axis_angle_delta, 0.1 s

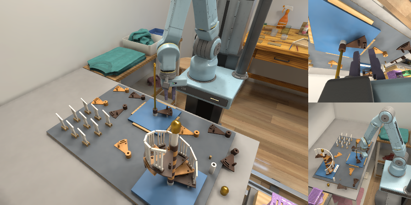R 421 -12 105, 18 15 -97, -64 77 0, 19. Base. Camera 939 285 566, -63 -45 -64, -57 82 -1

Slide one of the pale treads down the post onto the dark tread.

position: -1.2 -2.8 0.7; rotation: -0.07 0.06 1.00 15.8
base: 0.0 0.0 0.0
